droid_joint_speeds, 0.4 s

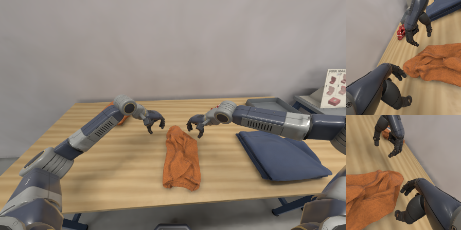R joints 45 100 -103 96 86 -41 20, 535 -119 910, 0 -1 -100, 80 60 0, 50, tips 15 15 124, 24 79 125, 6 80 125, -10 40 66, -21 39 59. L joints 37 70 -69 89 70 -72 -3, 549 89 923, 0 0 -100, -68 73 0, 52, tips 15 -13 124, 25 -80 126, 6 -80 126, -10 -41 65, -22 -40 59. Torso joints 516. Base. Head 0 40. Camera 119 0 1387, 76 0 -65, 0 -100 0

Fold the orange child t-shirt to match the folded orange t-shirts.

[-0.15, -0.02, -0.12, 0.17, -0.56, -0.04, 0.84, 0.48, 0.000, 0.000, 0.000, 0.000, 0.000, 0.000, 0.000, 0.000, 0.000, 0.000, 0.000, 0.000, 0.000, 0.000, 0.000, 0.16, -0.07, -0.06, 0.35, -0.24, -0.09, 0.45, 0.48, 0.000, 0.000, 0.000, -0.004, 0.004, -0.004, 0.002, 0.003, -0.002, 0.000, 0.000, 0.000, 0.002, 0.003, 0.002, 0.000, 0.000, 0.000, 0.000, 0.00, 0.00]
